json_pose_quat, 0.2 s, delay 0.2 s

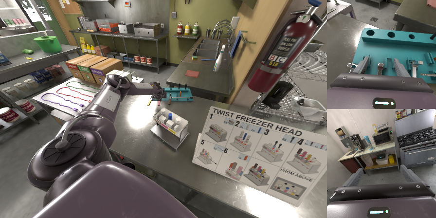R 110 -655 452, 49 -83 -26, -87 -43 -24, 110. L 687 577 24, 58 48 -66, 64 -77 0, 72. Base. Head 40 44. Camera 117 54 611, 55 47 -69, 65 -76 0
{"right": {"position": [0.110, -0.655, 0.452], "rotation": [0.235, 0.634, -0.477, 0.561], "gripper": 0.110}, "left": {"position": [0.687, 0.577, 0.024], "rotation": [0.138, -0.859, -0.308, -0.386], "gripper": 0.072}, "base": [0.000, 0.000, 0.000], "head": [0.702, 0.765]}

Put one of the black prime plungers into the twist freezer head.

{"right": {"position": [0.111, -0.655, 0.451]}, "left": {"position": [0.671, 0.578, 0.024], "rotation": [0.118, -0.874, -0.264, -0.392], "gripper": 0.062}, "head": [0.700, 0.765]}
